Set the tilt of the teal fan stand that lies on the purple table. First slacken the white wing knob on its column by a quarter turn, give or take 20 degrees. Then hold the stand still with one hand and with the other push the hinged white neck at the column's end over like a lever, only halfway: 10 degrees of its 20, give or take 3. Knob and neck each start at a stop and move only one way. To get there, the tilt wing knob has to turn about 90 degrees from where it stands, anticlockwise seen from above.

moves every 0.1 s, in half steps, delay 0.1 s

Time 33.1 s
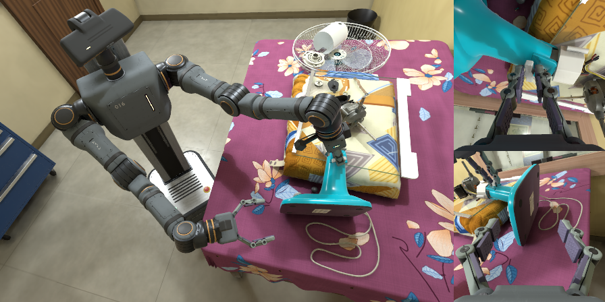C554 R508668306596518523517527405090e395664349 L568662350537593498490506599017e490639402

L496498502532588497500
L494498501538602497500
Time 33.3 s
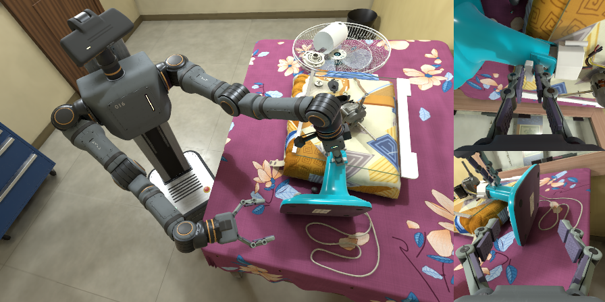C554 R508668306596518523517527405090e395664349 L568662350537593498502502600016e490639402

L494498501542608498500
L494498501544610498504
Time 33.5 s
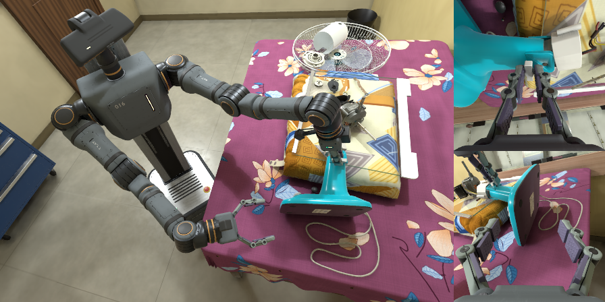C554 R508668306596518523517527405090e395664349 L568662350537593497537488592016e490639402

L496496502543610496500
L494496501543610496500
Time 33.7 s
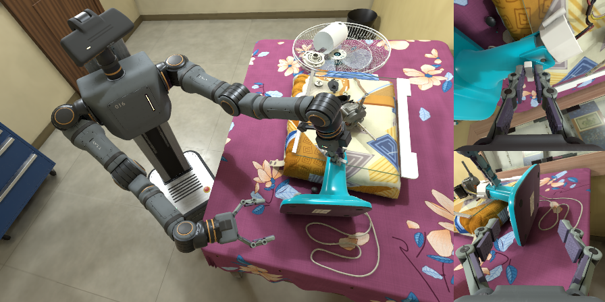C554 R508668306596518523517527405090e395664349 L568662350536593497564478574015e490639402

L494498503541604496500
L494498501537592495500
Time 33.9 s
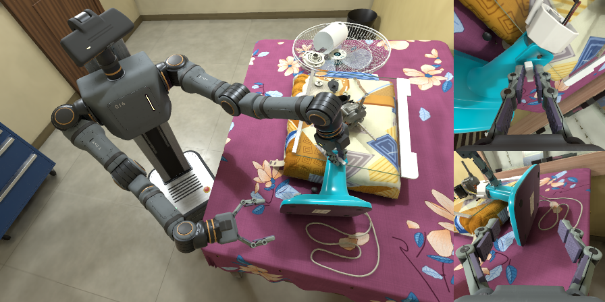C554 R508668306596518523517527405090e395664349 L568662350536593497579472554016e490639402

L494498501526564496500
L494498501514534497504
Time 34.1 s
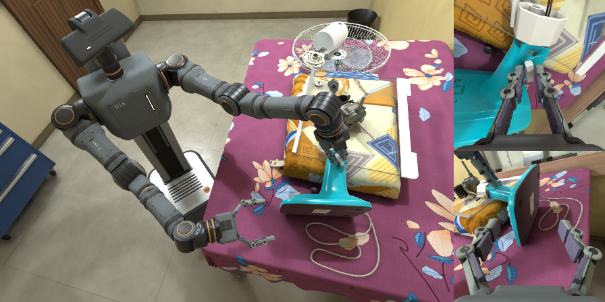C554 R508668306596518523517527405090e395664349 L568662350536593497592466521017e490639402

hold
hold
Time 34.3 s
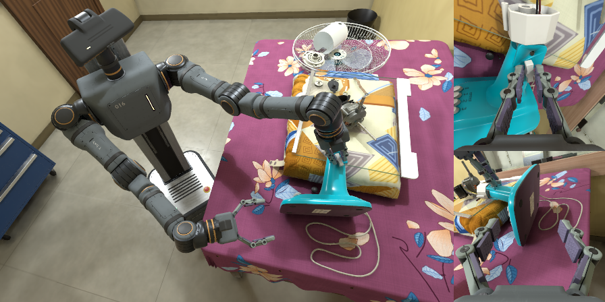C554 R508668306596518523517527405090e395664349 L568662350536593497593465511017e490638402

hold
hold
hold
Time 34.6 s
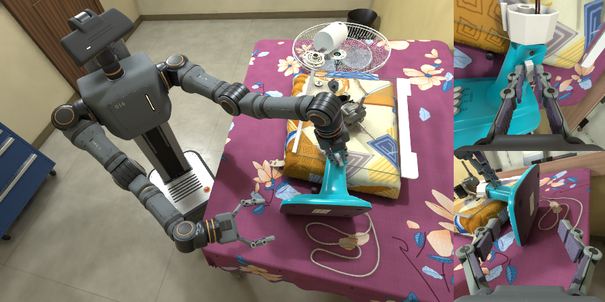C554 R508668306596518523517527405090e395664349 L568662350536593497593465511017e490639402

L494498499500500498511
hold
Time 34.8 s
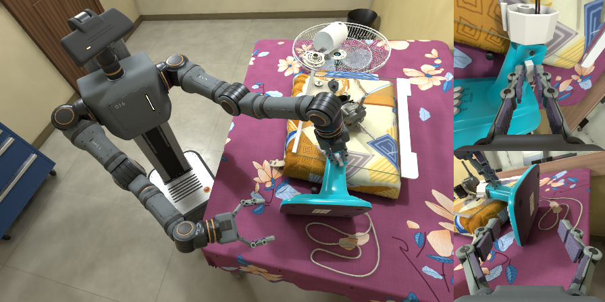C554 R508668306596518523517527405090e395664349 L568662350536593497593465511018e490639402

hold
hold
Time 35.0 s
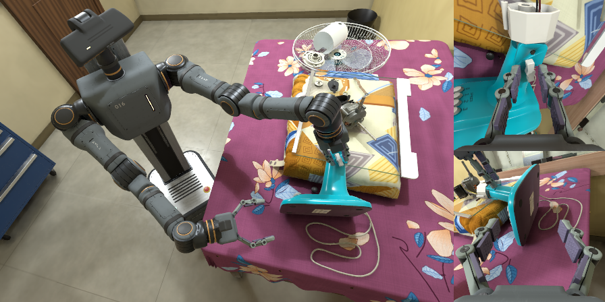C554 R508668306596518523517527405090e395664349 L567662350536593497593464510028e490639402

L492488505500498500532
L486470505
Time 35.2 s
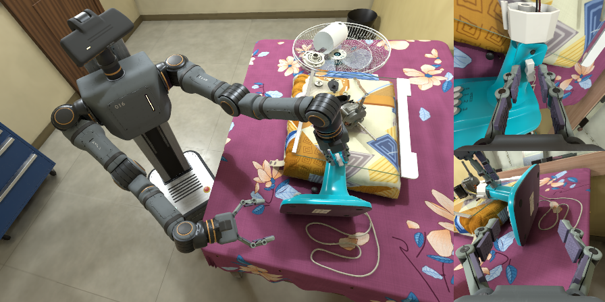C554 R508668306596518523517527405090e395664349 L568662350536593497593464510028e490639402

L474444504
L465420505
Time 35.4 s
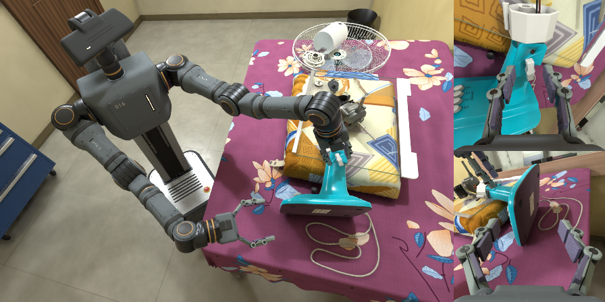C554 R509668306596518523517527405090e395664349 L567659350536593498593464511051e490639402

L459410506
L463416507
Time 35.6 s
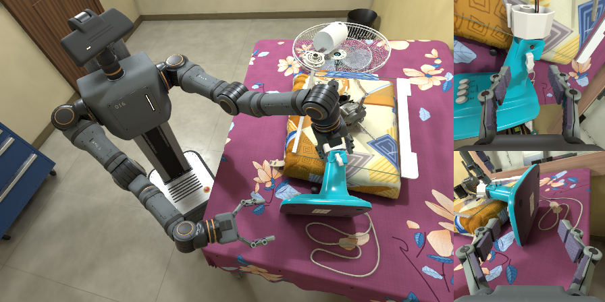C554 R508668306596518523517527405090e395664349 L564653350536593498593464511060e489637401

L472438504
L482464502500500500500
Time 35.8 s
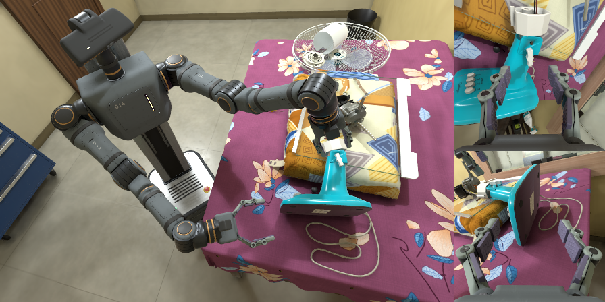C554 R508668306596518523517527405090e395664349 L561646350537593497593464511060e489634401

hold
hold
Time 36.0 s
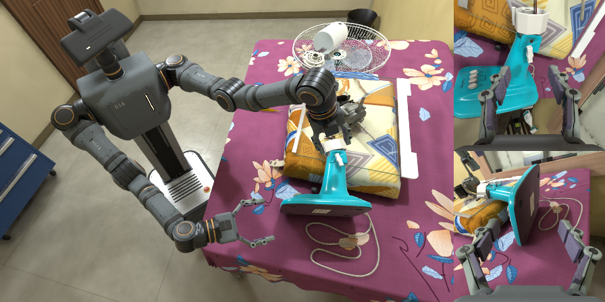C554 R508668306596518523517527405090e395664349 L560643350537593497593464511060e488631400

hold
L496498504
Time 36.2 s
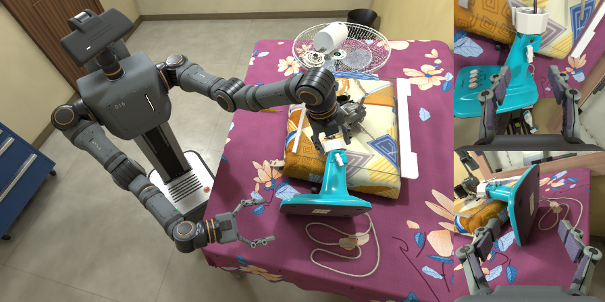C554 R508668306596518523517527405090e395664349 L560643350537593497593464511060e488631400

hold
hold
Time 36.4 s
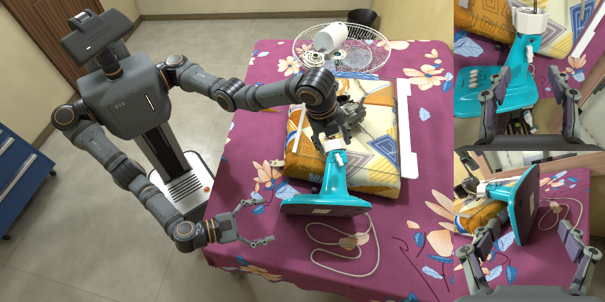C554 R508668306596518523517527405090e395664349 L560643350537593497593464511060e488631400

hold
hold
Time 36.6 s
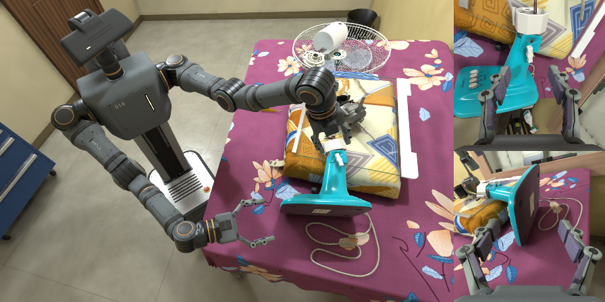C554 R508668306596518523517527405090e395664349 L560643351537593497593464511060e488632400

hold
hold
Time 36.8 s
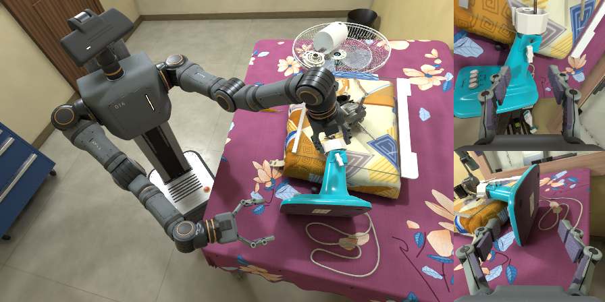C554 R508668306596518523517527405090e395664349 L560643351536593497593464511060e488632400

done
